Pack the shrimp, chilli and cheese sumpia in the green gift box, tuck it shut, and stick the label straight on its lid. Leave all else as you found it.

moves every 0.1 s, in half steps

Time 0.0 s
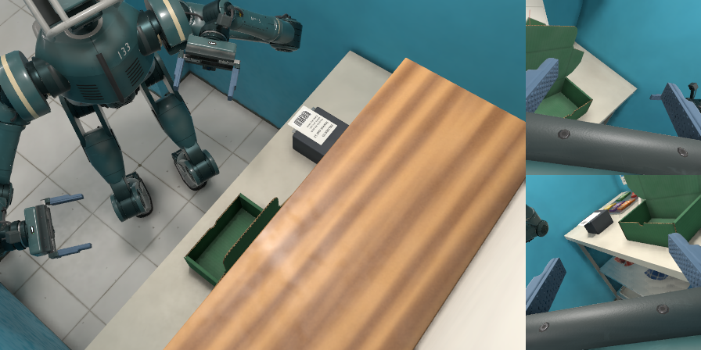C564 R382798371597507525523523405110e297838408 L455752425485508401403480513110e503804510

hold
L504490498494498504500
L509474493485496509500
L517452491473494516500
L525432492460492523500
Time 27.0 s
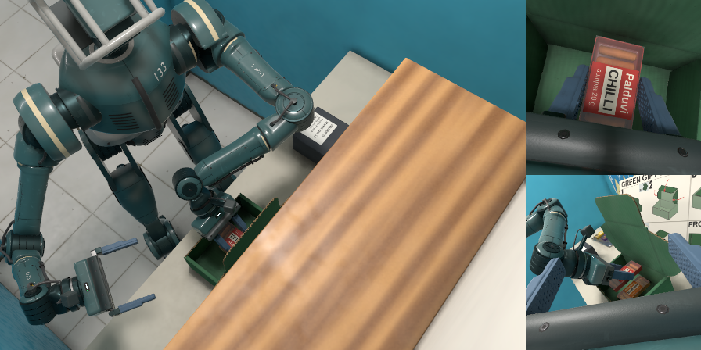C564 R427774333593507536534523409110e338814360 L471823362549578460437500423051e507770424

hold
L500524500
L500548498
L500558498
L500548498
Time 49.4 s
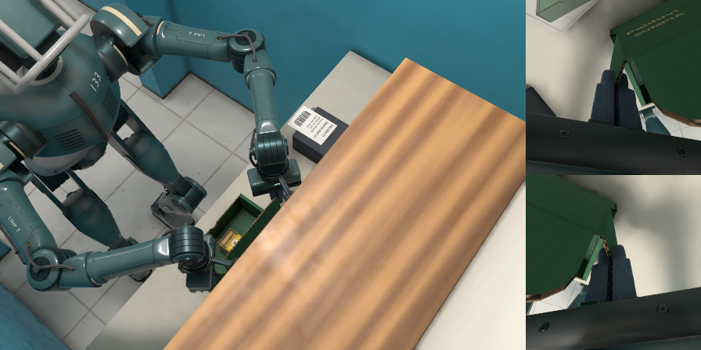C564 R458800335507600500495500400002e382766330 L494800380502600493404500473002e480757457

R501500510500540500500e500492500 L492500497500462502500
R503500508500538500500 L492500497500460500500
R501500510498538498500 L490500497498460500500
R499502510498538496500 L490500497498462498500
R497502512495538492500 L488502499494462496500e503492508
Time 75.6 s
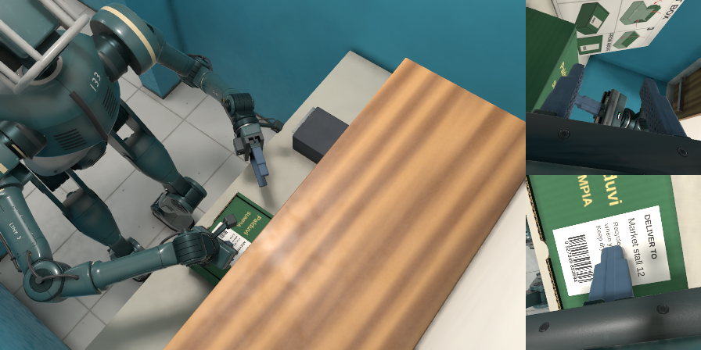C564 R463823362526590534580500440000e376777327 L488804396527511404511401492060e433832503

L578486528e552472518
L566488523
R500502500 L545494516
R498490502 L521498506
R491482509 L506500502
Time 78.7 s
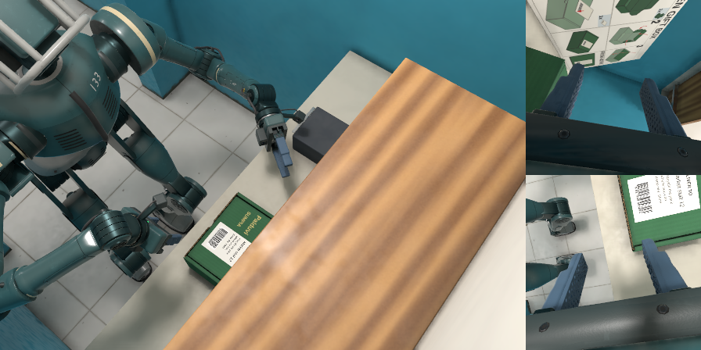C564 R432792361525591534580500440060e351763315 L500802400527511404511401492060e442827506

hold
hold
hold
hold
hold
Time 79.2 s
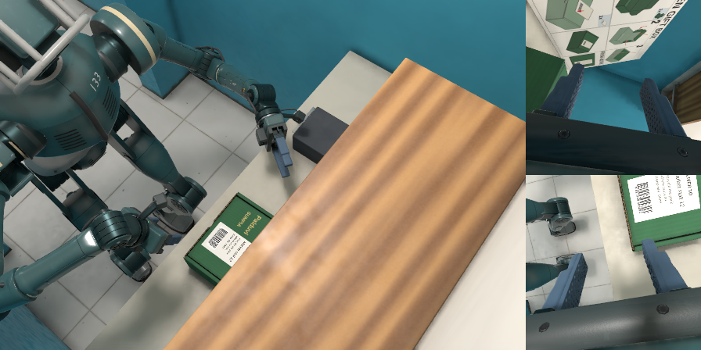C564 R432792361525591534580500440060e351763315 L500802400527511404511401492060e442827506

done
